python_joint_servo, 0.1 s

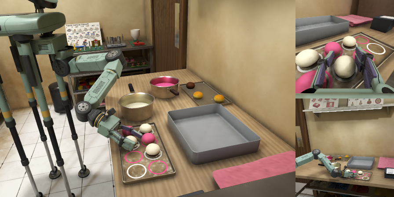R joints 16 100 110 100 -28 -84 70, 675 -537 33, 87 -33 -37, -36 -93 0, 61. Torso joints 596. Base. Camera 780 -1249 556, -5 90 -43, 100 3 -5
arm.servo_j([0.276, 1.752, 1.912, 1.743, -0.493, -1.463, 1.219])
arm.gripper.move(0.061)
torso.move(0.596)
base.move(0.000, 0.000, 0.000)

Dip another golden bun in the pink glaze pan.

pass
